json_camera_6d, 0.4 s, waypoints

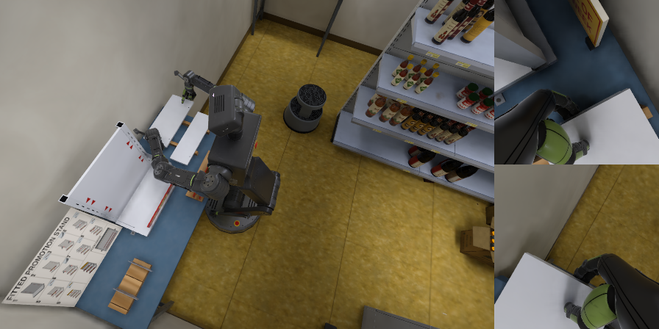R -453 -452 1624, -47 79 39, 21 -33 92, 29, tips 16 29 123, 24 76 125, 7 69 126, -10 41 58, -21 40 52. L -577 -154 1484, 0 -37 93, 30 -88 -36, 29, tips 15 -26 124, 24 -73 125, 6 -67 125, -10 -41 58, -22 -41 52. Base. Camera 1394, 8 -40 -91
{"right": {"position": [-0.453, -0.452, 1.624], "rotation": [-0.855, -0.518, 0.013, 0.214, -0.329, 0.920], "gripper": 0.029, "thumb": [0.016, 0.029, 0.123], "index": [0.024, 0.076, 0.125], "middle": [0.007, 0.069, 0.126], "ring": [-0.010, 0.041, 0.058], "little": [-0.021, 0.040, 0.052]}, "left": {"position": [-0.577, -0.154, 1.484], "rotation": [-0.953, -0.283, -0.113, 0.304, -0.883, -0.356], "gripper": 0.029, "thumb": [0.015, -0.026, 0.124], "index": [0.024, -0.073, 0.125], "middle": [0.006, -0.067, 0.125], "ring": [-0.010, -0.041, 0.058], "little": [-0.022, -0.041, 0.052]}, "base": [0.000, 0.000, 0.000]}

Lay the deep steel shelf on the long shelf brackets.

{"right": {"position": [-0.395, -0.468, 1.518], "rotation": [-0.805, -0.591, 0.048, 0.222, -0.225, 0.949], "gripper": 0.014, "thumb": [0.020, 0.066, 0.106], "index": [0.022, 0.053, 0.120], "middle": [0.005, 0.045, 0.114], "ring": [-0.011, 0.043, 0.056], "little": [-0.021, 0.041, 0.051]}, "left": {"position": [-0.538, -0.203, 1.344], "rotation": [-0.917, -0.387, -0.091, 0.398, -0.888, -0.230], "gripper": 0.014, "thumb": [0.019, -0.066, 0.106], "index": [0.022, -0.051, 0.119], "middle": [0.005, -0.046, 0.115], "ring": [-0.010, -0.043, 0.056], "little": [-0.022, -0.042, 0.050]}, "base": [0.000, 0.000, 0.000]}
